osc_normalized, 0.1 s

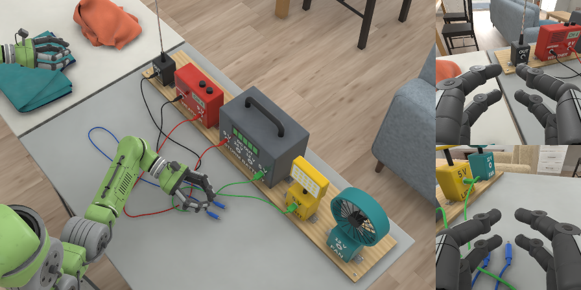R 541 -242 84, 18 -95 -27, -98 -18 -1, 15, tips 18 -15 146, 18 15 146, -18 16 146, -18 -16 147. L 597 411 194, 83 -48 -28, -50 -87 0, 15, tips 18 16 147, 18 -16 147, -18 -16 146, -18 16 147. Base. Camera 56 -708 1331, 43 38 -82, 66 -75 0

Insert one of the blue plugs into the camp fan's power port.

[0.005, 0.000, -0.075, 0.000, 0.000, 0.000, 0.77, 0.000, 0.000, 0.000, 0.000, 0.000, 0.000, 0.000, 0.000, 0.000, 0.000, 0.000, 0.000, 0.000, 0.000, 0.000, 0.000, 0.000, 0.000, 0.76, 0.000, 0.000, 0.000, 0.000, 0.000, 0.000, 0.000, 0.000, 0.000, 0.000, 0.000, 0.000, 0.000, 0.000, 0.000]
